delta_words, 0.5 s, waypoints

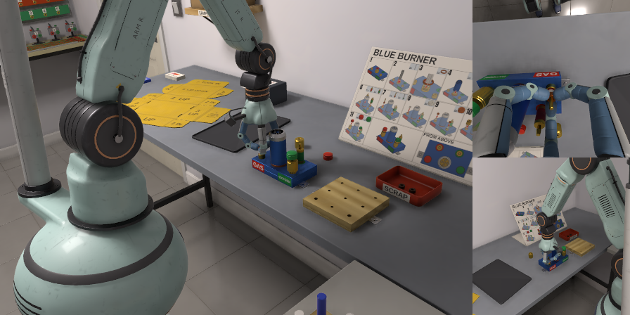R 23 494 968, -1 100 -1, -9 1 100, 8, tips 0 -12 131, 10 6 131, -11 6 131. Base. Camera 1404, -4 46 88, 100 9 0

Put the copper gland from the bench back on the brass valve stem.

R down 6 close 8t500508495i490494492m510494493 B500500500
